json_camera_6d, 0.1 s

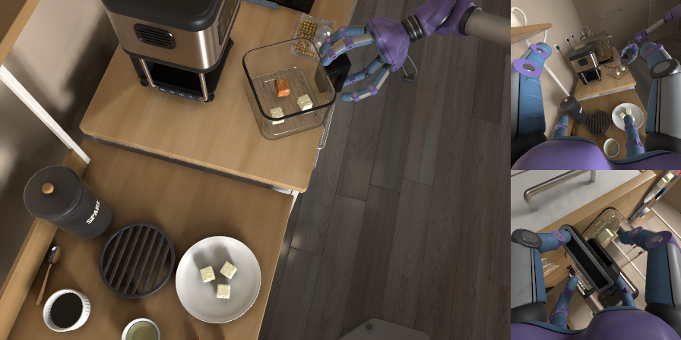R 204 -248 1035, -84 43 34, -45 -17 -88, 124, tips 0 -73 179, 70 0 179, 0 71 179, -71 0 179. L -190 266 490, 20 -86 48, 91 -2 -42, 195, tips 0 110 179, 110 0 179, 0 -110 179, -110 0 179. Camera 965, 2 -36 -93
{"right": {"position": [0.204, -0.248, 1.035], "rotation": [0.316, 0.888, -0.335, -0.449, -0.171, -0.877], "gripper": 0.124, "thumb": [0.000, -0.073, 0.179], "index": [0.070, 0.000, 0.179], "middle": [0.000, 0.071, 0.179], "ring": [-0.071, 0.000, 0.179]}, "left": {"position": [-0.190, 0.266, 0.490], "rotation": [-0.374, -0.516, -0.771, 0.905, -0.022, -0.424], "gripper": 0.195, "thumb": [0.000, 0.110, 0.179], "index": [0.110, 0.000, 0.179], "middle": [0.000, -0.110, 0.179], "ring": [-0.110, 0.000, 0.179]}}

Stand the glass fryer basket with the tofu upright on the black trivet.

{"right": {"position": [0.203, -0.248, 1.034], "rotation": [0.317, 0.888, -0.333, -0.439, -0.174, -0.881], "gripper": 0.107, "thumb": [0.000, -0.069, 0.179], "index": [0.066, 0.000, 0.179], "middle": [0.000, 0.066, 0.179], "ring": [-0.066, 0.000, 0.179]}, "left": {"position": [-0.190, 0.266, 0.490], "rotation": [-0.374, -0.516, -0.771, 0.905, -0.022, -0.425], "gripper": 0.195, "thumb": [0.000, 0.110, 0.179], "index": [0.110, 0.000, 0.179], "middle": [0.000, -0.110, 0.179], "ring": [-0.110, 0.000, 0.179]}}
